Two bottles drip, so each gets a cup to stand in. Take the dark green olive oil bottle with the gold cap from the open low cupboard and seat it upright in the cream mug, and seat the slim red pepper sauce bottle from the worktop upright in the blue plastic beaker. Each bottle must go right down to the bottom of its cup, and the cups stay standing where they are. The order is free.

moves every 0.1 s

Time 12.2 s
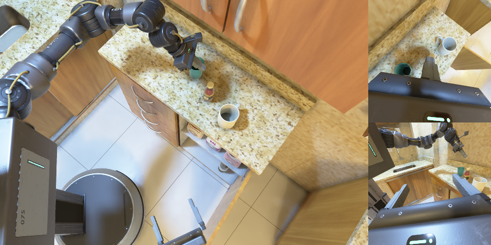C571 R489734267461508592591490540110e463737164 L518750392563576486478501402000e420715421

L500512497500505500540
L501522495500508500540
L500526494500510500540
L499525495499509500540
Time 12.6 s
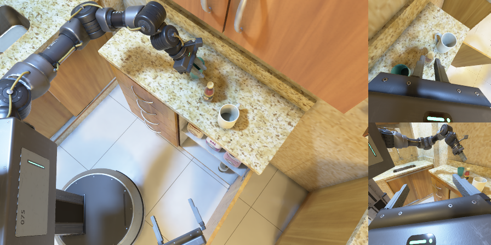C571 R489734267461508592591490540110e463737164 L518757390562576481469501405032e419719421

L499518496499507500533
L500510498500504500500
hold
hold
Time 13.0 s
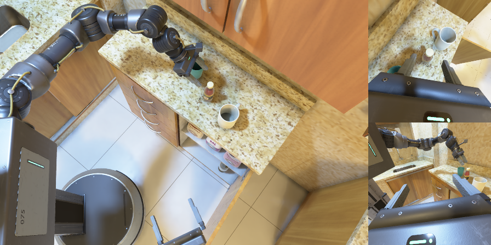C571 R488733267461508592591490540110e463737164 L517762389560576476463500407065e418721421

hold
hold
L504505498500500500495
L509511496
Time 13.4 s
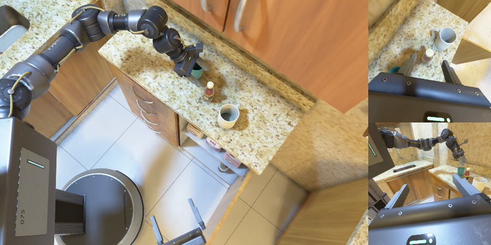C571 R488733267461508592591490540110e463737164 L518763389560576476463500407060e419721420

L517521492
L522525491
L521526491
L518522493
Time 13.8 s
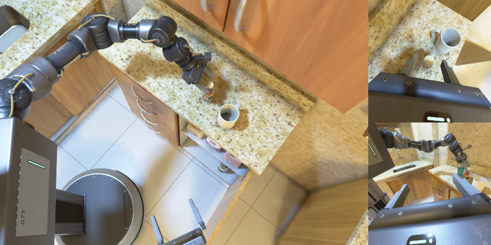C571 R489734267461508592591490540110e463737164 L526772385560576476463500407060e425725416

L513517494
L510514495
hold
L502503499
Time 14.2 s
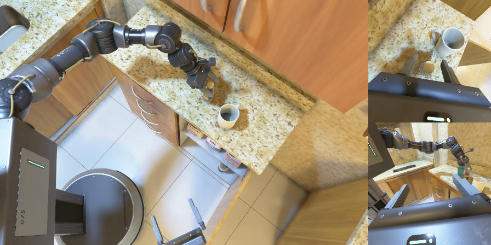C571 R488733267461508592591490540110e463737164 L530777384560576476463500407060e428728412

hold
L500500500500500500460
L500499500500500500460
L500499500500500500460
L500500500500500500460
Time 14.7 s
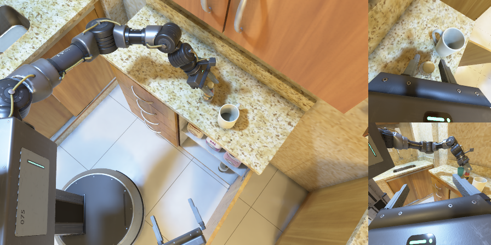C571 R488733267461508592591490540110e463737164 L530777384560576476463500407042e428728412

L500500500500500500460
L500500500500500500473
hold
hold
L499491500
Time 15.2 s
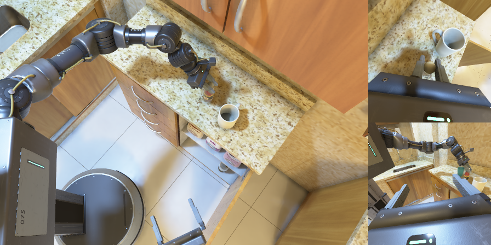C571 R488733267461508592591490540110e463737164 L530777384560576476463500407025e428728412

L499481500
L499464501
L495453502500499500500
L487447507500495500500
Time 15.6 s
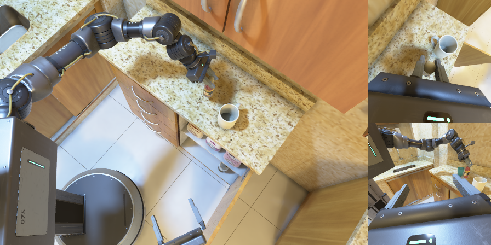C571 R489734267461508592591490540110e463737164 L529763385560576477464500407025e429722414

L477450512500491500500
L467460519500488499500
L461471523500486499500
L465485520500487500500e469486519
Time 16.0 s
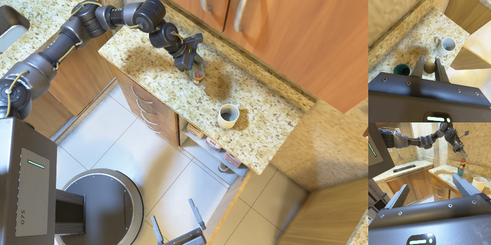C571 R489734267461508592591490540110e463737164 L518750391564576486477501403025e420715421

L474493514499490501500e476487514
L487498507
L495500502500498500500
hold
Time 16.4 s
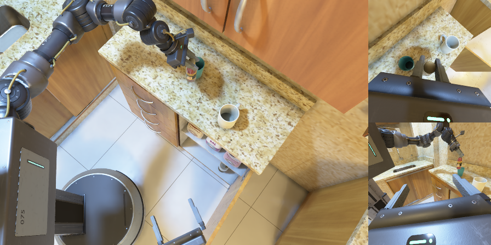C571 R489734267461508592591490540110e463737164 L511748395564576491486500401025e414712424

hold
hold
hold
hold
hold
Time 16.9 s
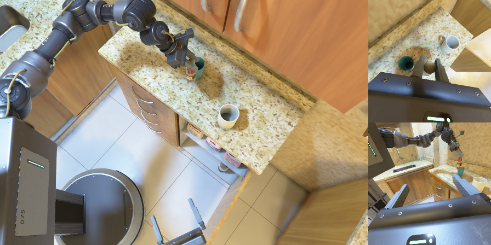C571 R488733267461508592591490540110e463737164 L511748395564576491487500401025e414712424

hold
L502499508
L504499517
L509498531
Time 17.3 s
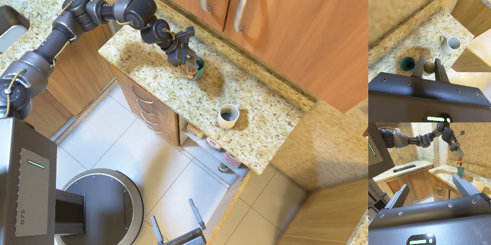C571 R488733267461508592591490540110e463737164 L512748397564576491486500401025e413712425

L512500540
L513510543
L511521537
L506533522
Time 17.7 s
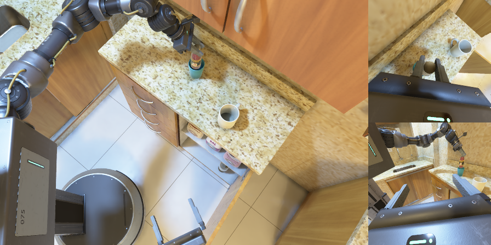C571 R489734267461508592591490540110e463737164 L517752413564576491486500401025e413712425

L502540509
L499543500
L499539498
L499531499
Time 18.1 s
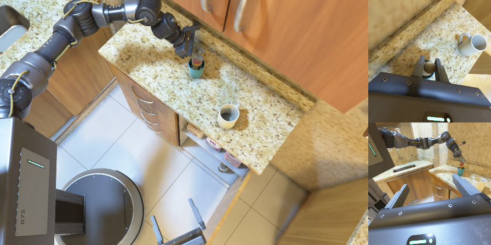C571 R489734267461508592591490540110e463737164 L518766415565576491487500401025e412719424

L499523499
L499516500
L499513499
L500507500
